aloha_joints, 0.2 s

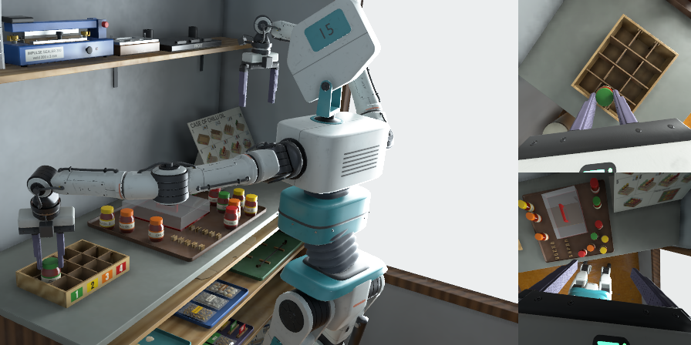R joints 147 8 -122 67 -32 99 -134, 436 -63 1278, 0 0 -100, 0 -100 0, 128. L joints 59 88 -63 49 105 -80 -68, 351 730 937, 22 -11 -97, -45 -89 0, 40. Torso joints 392. Base. Camera -920 1262 1679, 67 -67 -33, -69 -72 8
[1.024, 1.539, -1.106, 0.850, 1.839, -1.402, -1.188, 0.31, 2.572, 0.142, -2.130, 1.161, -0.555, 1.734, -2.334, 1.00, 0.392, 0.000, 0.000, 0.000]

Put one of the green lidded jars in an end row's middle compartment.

[0.999, 1.534, -1.121, 0.846, 1.864, -1.370, -1.198, 0.23, 2.572, 0.142, -2.130, 1.162, -0.555, 1.734, -2.334, 1.00, 0.392, 0.000, 0.000, 0.000]
